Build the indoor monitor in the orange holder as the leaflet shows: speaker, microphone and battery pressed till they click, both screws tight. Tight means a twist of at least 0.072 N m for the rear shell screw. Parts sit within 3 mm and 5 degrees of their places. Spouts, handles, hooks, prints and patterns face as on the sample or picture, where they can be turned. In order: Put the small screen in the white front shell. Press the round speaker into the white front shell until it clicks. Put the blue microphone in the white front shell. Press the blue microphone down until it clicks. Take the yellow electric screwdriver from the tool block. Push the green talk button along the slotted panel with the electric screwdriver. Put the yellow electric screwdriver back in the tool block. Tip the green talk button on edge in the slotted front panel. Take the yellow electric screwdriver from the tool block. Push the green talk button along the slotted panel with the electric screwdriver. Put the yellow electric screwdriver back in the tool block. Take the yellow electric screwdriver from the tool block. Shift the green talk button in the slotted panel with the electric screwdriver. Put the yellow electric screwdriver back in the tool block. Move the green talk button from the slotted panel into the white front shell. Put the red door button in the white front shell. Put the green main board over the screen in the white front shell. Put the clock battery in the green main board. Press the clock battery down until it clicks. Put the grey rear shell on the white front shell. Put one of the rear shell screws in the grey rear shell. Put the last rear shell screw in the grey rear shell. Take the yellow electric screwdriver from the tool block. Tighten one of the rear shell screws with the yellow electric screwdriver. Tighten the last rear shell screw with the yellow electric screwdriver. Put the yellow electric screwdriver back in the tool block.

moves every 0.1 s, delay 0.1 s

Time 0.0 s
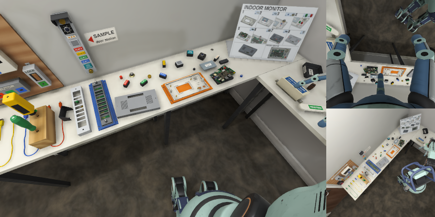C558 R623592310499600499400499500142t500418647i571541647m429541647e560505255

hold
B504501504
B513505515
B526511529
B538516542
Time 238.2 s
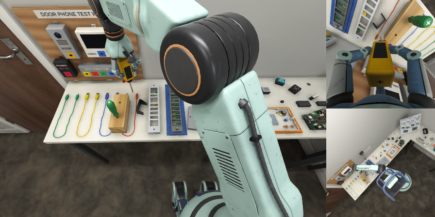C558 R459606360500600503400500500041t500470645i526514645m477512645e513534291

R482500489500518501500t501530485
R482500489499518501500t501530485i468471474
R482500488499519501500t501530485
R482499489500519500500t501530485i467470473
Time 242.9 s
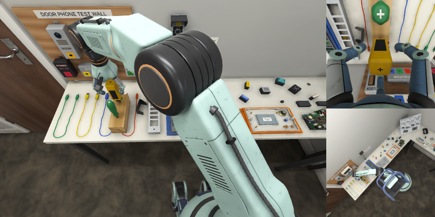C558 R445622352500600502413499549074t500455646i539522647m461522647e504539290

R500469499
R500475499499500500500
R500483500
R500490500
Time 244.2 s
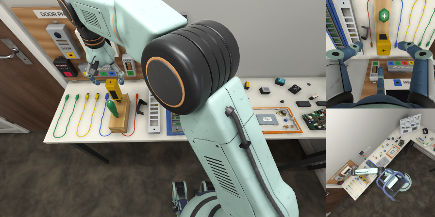C558 R450605351498600500413498550093t500445646i547527647m453528647e510532287

R541504504500498504500
R543513511500495505500m499500500
R534525520500492504500
R522536528501490504500
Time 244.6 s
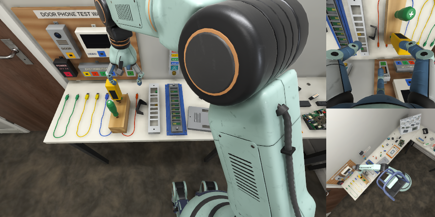C558 R465609354492600500411493545095t500444646i548527647m452528647e519526286

R513544531501489503500
R510544531502488503500
R509544531502488504500
R508544531502488504500
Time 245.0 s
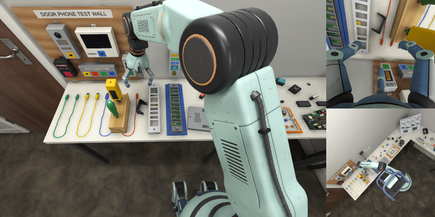C558 R472630369486599499405487527095t500444646i548528647m452528647e521537298

R507544530502488503500
R507544528503489503500
R505541521503493503500
R503535512502496502500
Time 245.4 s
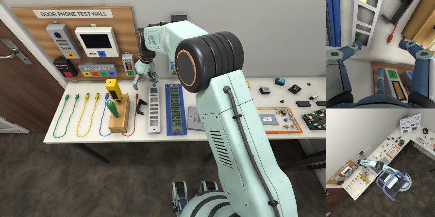C559 R475646379482598499402482513095t500444646i548528647m452528647e520548306

R501524505501498501500
R500515501
R500507500
hold
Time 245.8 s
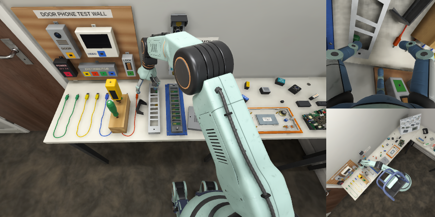C558 R475656381480598500402481510095t500444646i548528647m452528647e520556311

R500500500
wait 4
R501504501
R501507501500499499500
R501507501
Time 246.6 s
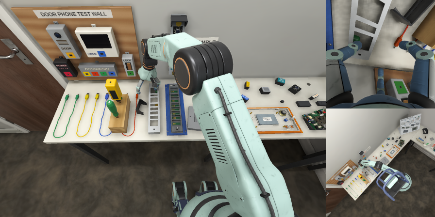C558 R475658382481598500402481509095t500444646i548528647m452528647e520557311

R501506500
R502505500
R501503500
R500502500
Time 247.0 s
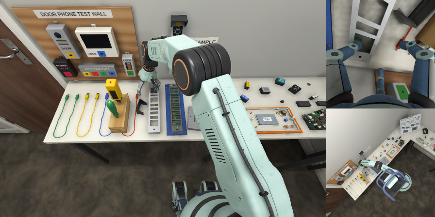C558 R476660382481598500402481509095t500444646i548528647m452528647e520558312

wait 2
R499502500
hold
R498502500
R497503500
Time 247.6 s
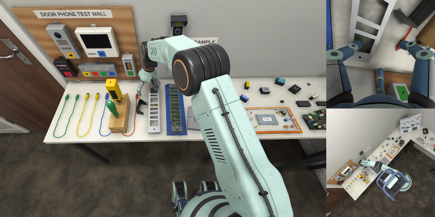C558 R476660382482598500402482509095t500444646i548528647m452528647e519558312

R497503500
R496503500
R496504500t500500501
R497504500
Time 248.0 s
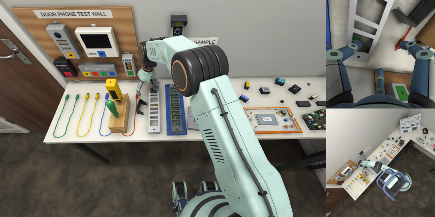C558 R474660382482598500402482509094t500445646i548528647m452528647e518559312

R497504500
R498503500t500497500
R498501500t500499500
R497501500
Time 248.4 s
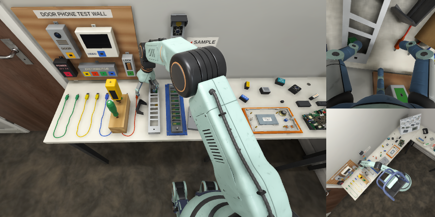C558 R473661382482598500402482509095t500444647i548528647m452528647e518560312

R497502500
R497502500
R497501500
R497501500
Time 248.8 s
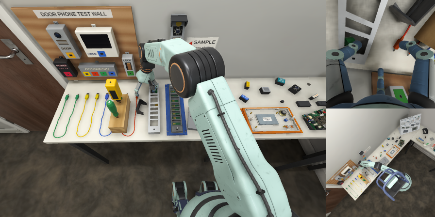C558 R472662382481598500402481509095t500444647i548528647m452528647e517561312

R498502500
R498502500
R499502500
R499501500
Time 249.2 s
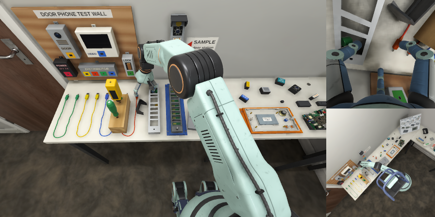C558 R471663382481598500402481509095t500444647i548528647m452528647e517562312

R499500500
R499498500
R499496500
R500493500
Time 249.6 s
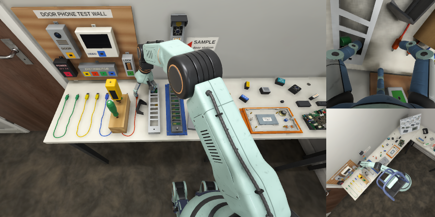C558 R471662382481598500402481509095t500444647i548528647m452528647e517561312

R500490499
R501489499
R501490500
R501494500
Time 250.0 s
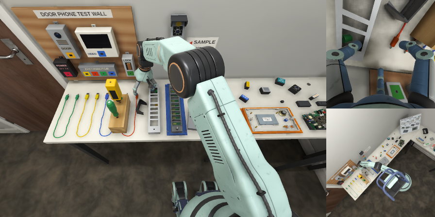C558 R471658381481598500402481509095t500444647i548528647m452528647e517559311

hold
hold
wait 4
R500503500
R500507499
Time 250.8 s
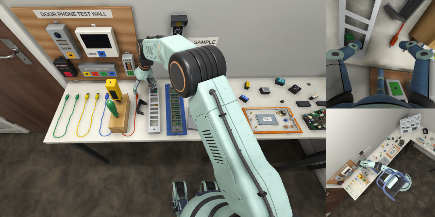C558 R471657381481598500402481509095t500444647i548528647m452528647e517559311

R501508499
R502508500
R503506500
R502505500
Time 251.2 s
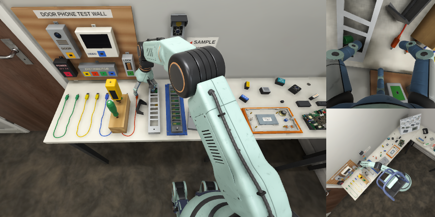C558 R471661381481598500402481509095t500444647i548528647m452528647e517560312

hold
hold
hold
hold
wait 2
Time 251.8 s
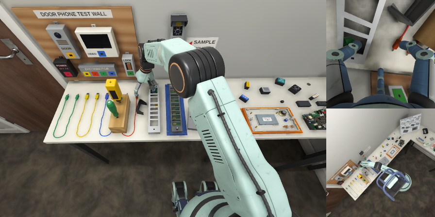C558 R472661381481598500402481509095t500444647i548528647m452528647e517560312

hold
R501501500
R502501500
R502501500
R501501500
hold
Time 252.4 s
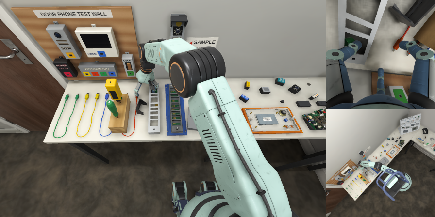C558 R472662381481598500402481509095t500444647i548528647m452528647e518560312

R500501500
R499501500
R499501500
R499501500
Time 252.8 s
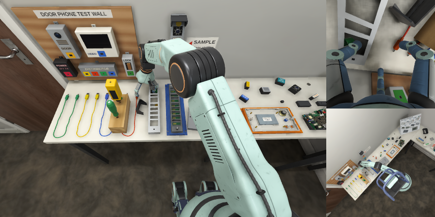C558 R472662381481598500402481509095t500444647i548528647m452528647e517560312

R499501500
R498501500
R498501500
R498501500
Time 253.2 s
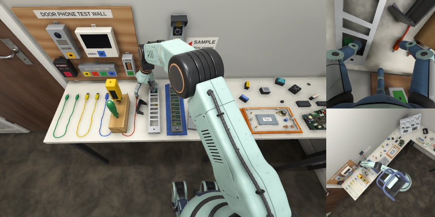C558 R472663381481598500402481509095t500444647i548528647m452528647e517561312

R498500500
R498499500
R498499500
hold
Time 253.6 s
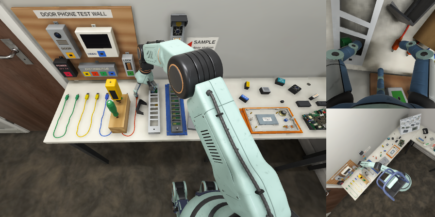C558 R471663381481598500402481509095t500444647i548528647m452528647e517561312

hold
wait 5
R502497500
R504495500
R505496501
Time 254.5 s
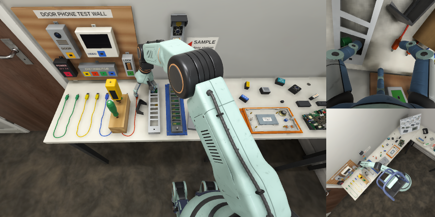C558 R471662381481598500402481509095t500444647i548528647m452528647e517560312

R504499501
R503501500
R501502500
R501502500
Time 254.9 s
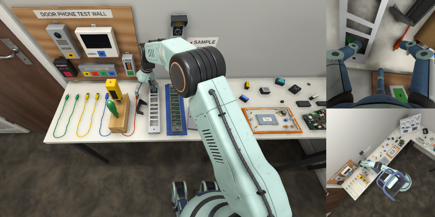C558 R473661381481598500402481509095t500444647i548528647m452528647e518560312

hold
R500501500
hold
R499501500
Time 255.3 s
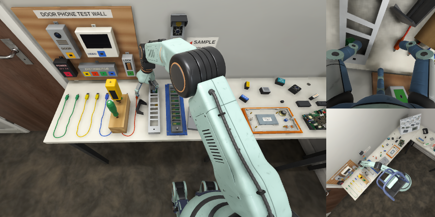C558 R473662381481598500402481509095t500444647i548528647m452528647e518560312

R499501500
R499501500
R499501500
R498501500
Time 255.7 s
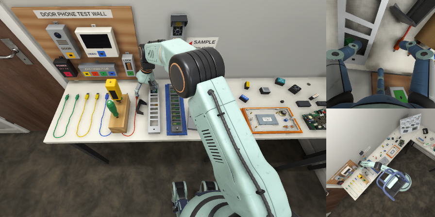C558 R472663381481598500402481509095t500444647i548528647m452528647e517561312

R498501500
R498501500
R498500500
R497499500
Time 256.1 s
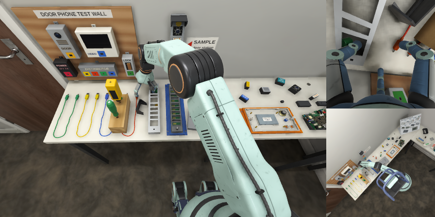C558 R471663381481598500402481509095t500444647i548528647m452528647e517561312

R497499500
hold
hold
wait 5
R502497500
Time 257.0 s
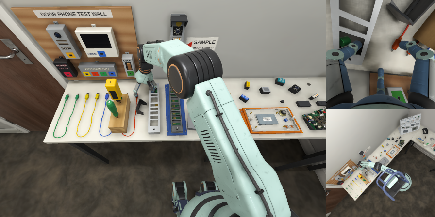C558 R471663381481598500402481509095t500444647i548528647m452528647e517561312

R504495500
R505496500
R504499500
R503501500
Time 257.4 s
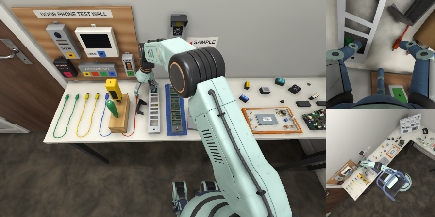C558 R472661381481598500402481509095t500444647i548528647m452528647e518560312

R502502500
R501502500
hold
R500501500
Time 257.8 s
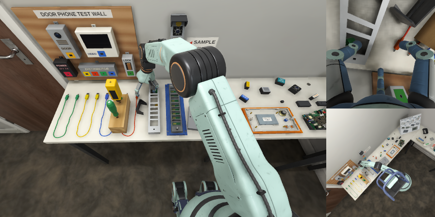C558 R473662381481598500402481509095t500444647i548528647m452528647e518560312

R500501500
R499502500
hold
R499501500
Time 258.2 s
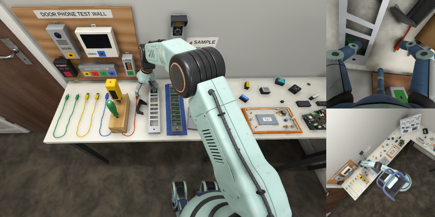C558 R473662381481598500402481509095t500444647i548528647m452528647e518560312

R499501500
R498501500
hold
R498500500
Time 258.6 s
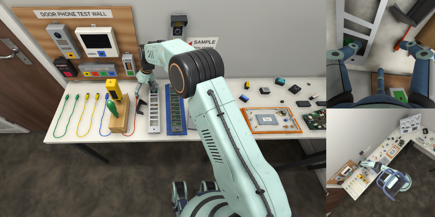C558 R472663381481598500402481509095t500444647i548528647m452528647e517561312

R497500500
R497500500
R497498500
R498494500
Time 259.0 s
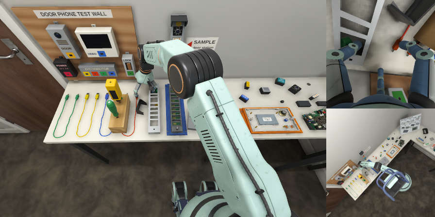C558 R471663381481598500402481509095t500444647i548528647m452528647e517561312

R500491500
R501490500
R502491500
R502494500
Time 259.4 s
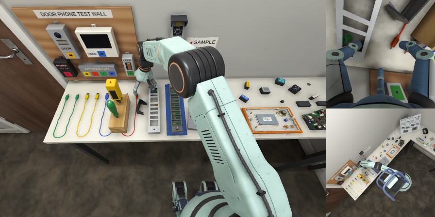C558 R471659381481598500402481509095t500444647i548528647m452528647e517560311

R501498500
hold
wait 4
R504497500
R509495500
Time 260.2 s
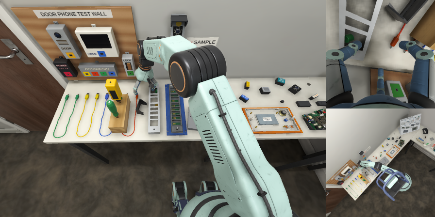C558 R471658381481598500402481509095t500444647i548528647m452528647e517559311

R512495501
R511499500
R508502500
R505503500
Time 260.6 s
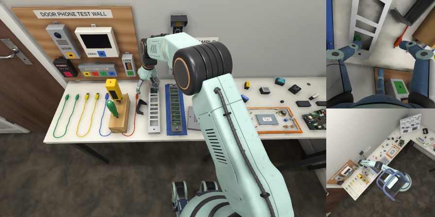C558 R476657381481598500402481509095t500444647i548528647m452528647e520556311

hold
R500502500
hold
R499501500
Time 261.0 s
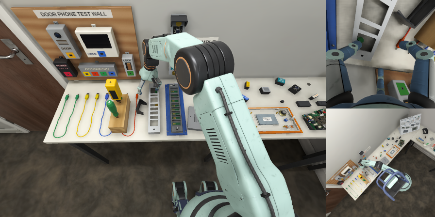C558 R477658381481598500402481509095t500444647i548528647m452528647e520556311

hold
R498500500
R498500500
R498500499
